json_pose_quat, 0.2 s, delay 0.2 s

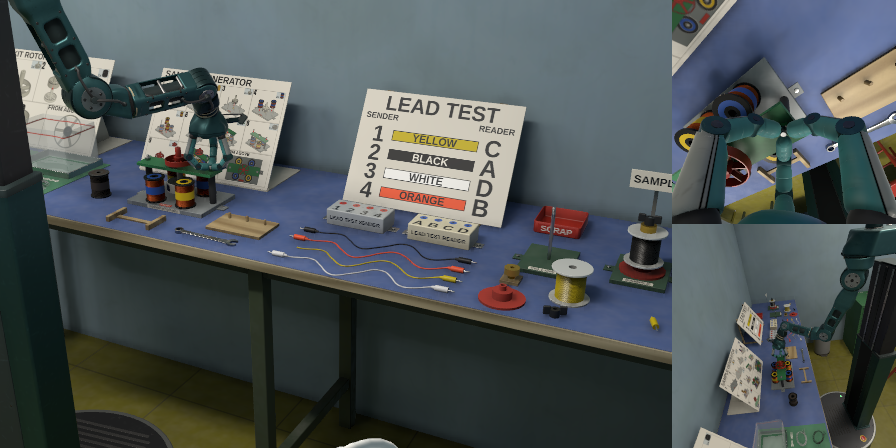R 445 -207 101, 0 1 -100, -95 -30 0, 9, tips 0 -13 136, 11 6 137, -11 6 136. Base. Camera -1323 -1158 791, 87 30 -39, 33 -94 0
{"arm": {"position": [0.445, -0.207, 0.101], "rotation": [0.002, -0.806, 0.593, 0.001], "gripper": 0.009, "thumb": [0.000, -0.013, 0.136], "index": [0.011, 0.006, 0.137], "middle": [-0.011, 0.006, 0.136]}, "base": [0.000, 0.000, 0.000]}

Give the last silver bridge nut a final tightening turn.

{"arm": {"position": [0.445, -0.208, 0.113], "rotation": [0.002, -0.806, 0.592, 0.001], "gripper": 0.020, "thumb": [0.000, -0.018, 0.136], "index": [0.017, 0.010, 0.137], "middle": [-0.016, 0.009, 0.136]}}
